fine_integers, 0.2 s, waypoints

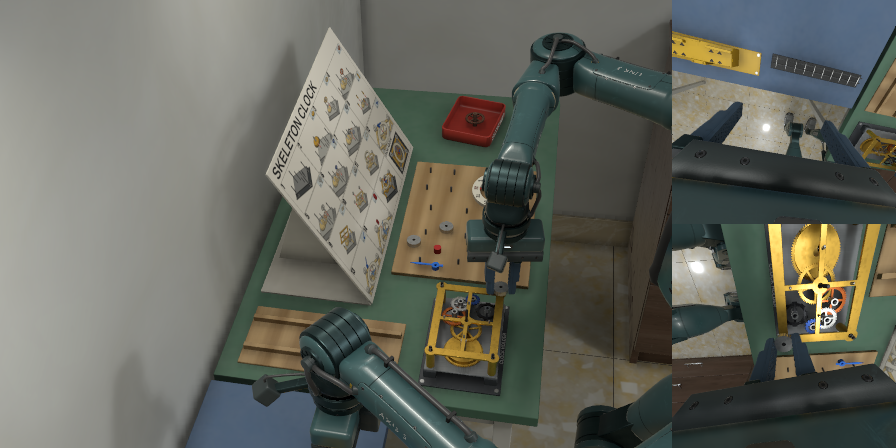R 363 -96 76, 0 0 -100, 98 17 0, 22. L 515 307 173, 0 0 -100, 0 -100 0, 110. Base. Camera 323 913 1139, 21 -70 -68, -97 -22 -7
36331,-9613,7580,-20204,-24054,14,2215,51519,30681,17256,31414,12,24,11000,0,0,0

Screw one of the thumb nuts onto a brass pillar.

36306,-9567,7497,-15409,-27370,83,2915,51530,30675,17252,31414,11,19,11000,-54,-2,0
